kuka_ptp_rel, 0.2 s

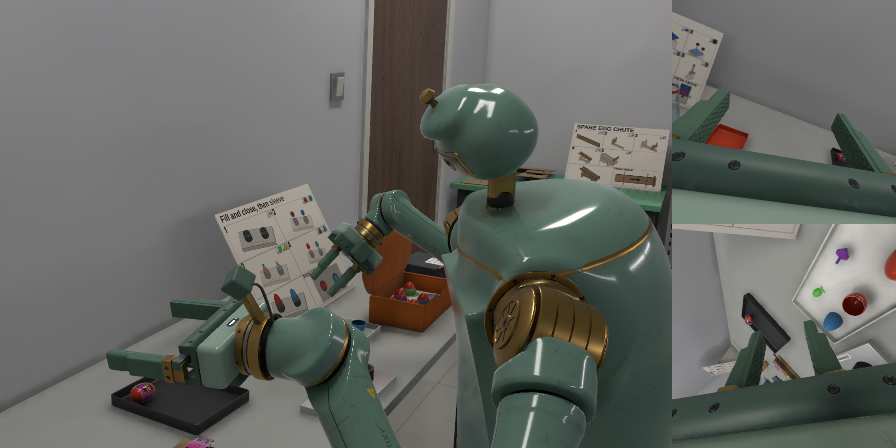R joints -20 44 61 128 120 -98 102, 386 -452 152, 65 34 -68, -67 -17 -72, 42. L joints 35 50 -2 141 54 -65 -124, 553 247 323, 94 -35 -7, -33 -93 13, 110. Torso joints 201. Base. Camera 336 1022 650, 2 -97 -24, -100 -3 2

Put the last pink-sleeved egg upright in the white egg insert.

R: PTP_REL {A1 6.30, A2 7.05, A3 -12.99, A4 -5.31, A5 -2.00, A6 9.21, A7 8.71}
L: PTP_REL {A1 -0.03, A2 0.02, A3 0.05, A4 0.08, A5 0.00, A6 -0.03, A7 0.05}
